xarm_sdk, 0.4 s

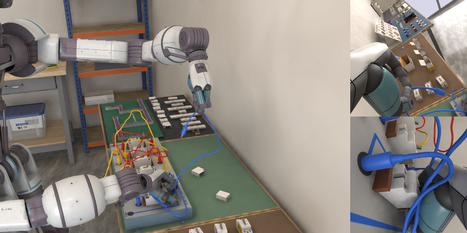R 708 -52 55, 69 27 -67, -18 96 20, 0, tips 19 43 132, 28 69 135, 9 56 78. L 788 -32 378, 2 -3 -100, -48 88 -4, 0, tips 24 -49 134, 28 -65 136, 9 -56 79. Base. Camera 1005 -1167 843, -24 89 -38, 97 24 -4
right.set_servo_cartesian([708.2, -52.1, 54.7, 163.4, 45.3, 178.7])
right.set_gripper_position(0)
right.move_thumb(18.5, 43.5, 132.0)
right.move_index(28.1, 68.9, 134.6)
right.move_middle(8.6, 55.5, 78.2)
left.set_servo_cartesian([788.2, -32.5, 378.3, -177.9, -0.1, -151.4])
left.set_gripper_position(0)
left.move_thumb(24.1, -49.2, 134.1)
left.move_index(27.7, -65.1, 135.6)
left.move_middle(8.8, -56.0, 78.7)
base.move(0.0, 0.0, 0.0)

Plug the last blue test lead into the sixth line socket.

right.set_servo_cartesian([707.3, -53.3, 52.7, 163.7, 45.2, 178.9])
right.move_thumb(26.6, 64.5, 121.1)
right.move_index(31.1, 48.9, 122.6)
right.move_middle(8.6, 55.5, 79.2)
left.set_servo_cartesian([788.9, -32.7, 377.5, -177.9, -0.2, -151.4])
left.move_thumb(28.6, -71.9, 119.2)
left.move_index(32.8, -43.8, 119.9)
left.move_middle(8.8, -56.1, 78.8)
base.move(0.2, 0.0, 0.0)
